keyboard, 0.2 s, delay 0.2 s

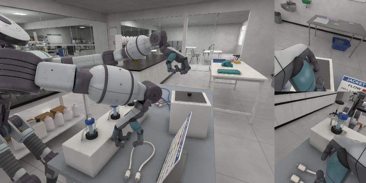R -42 425 495, 12 94 -33, -98 17 14, 19, tips 24 31 133, 25 86 135, 8 54 93. L 221 176 774, -11 80 -58, -98 -18 -7, 10, tips 24 -37 133, 26 -80 135, 8 -54 93. Base. Camera 1360, -1 33 94, 100 2 0

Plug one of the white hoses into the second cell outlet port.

R> a2 f2 k1 e2
